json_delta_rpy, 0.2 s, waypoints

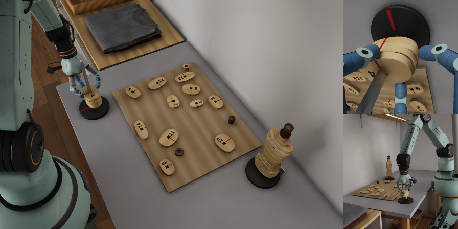R 310 273 94, 4 -30 -95, 87 48 -12, 58, tips 0 -38 147, 29 17 146, -34 20 146. Base. Camera 3 -503 961, 43 43 -80, 73 -68 2

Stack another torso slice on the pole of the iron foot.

{"arm": {"position": {"x": 0.2, "y": -0.4, "z": -0.2}, "rotation": {"roll": 0.0, "pitch": 0.0, "yaw": 0.1}, "grip": 0.52, "thumb": {"thumb_x": 0.0, "thumb_y": -11.0, "thumb_z": 0.0}, "index": {"index_x": 10.0, "index_y": 6.0, "index_z": 1.0}, "middle": {"middle_x": -8.0, "middle_y": 4.0, "middle_z": 0.0}}}
